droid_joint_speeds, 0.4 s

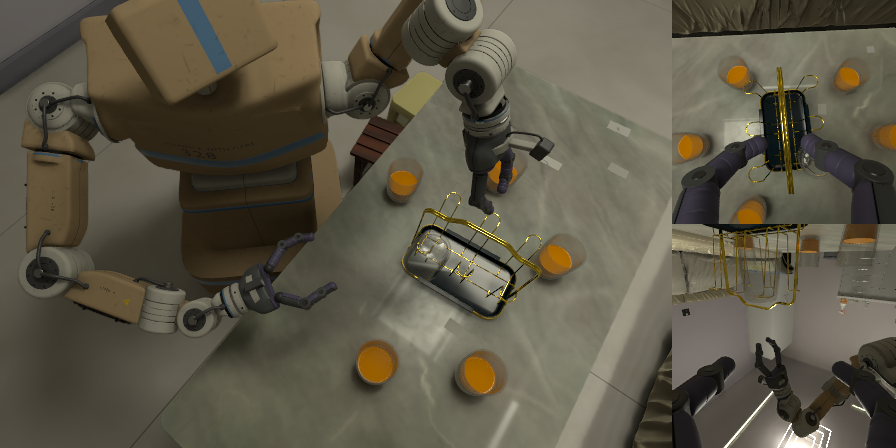R joints 90 12 -90 84 1 36 -20, 405 160 187, -29 95 14, -96 -29 1, 88, tips 0 -53 146, 0 52 146. L joints 31 148 21 117 -79 39 -93, 375 457 320, 29 31 -91, 72 -69 0, 30, tips 0 24 146, 0 -23 146. Torso joints 46. Camera 677 167 906, -43 4 -90, 11 99 -1

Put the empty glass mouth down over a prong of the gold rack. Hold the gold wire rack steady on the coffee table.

done
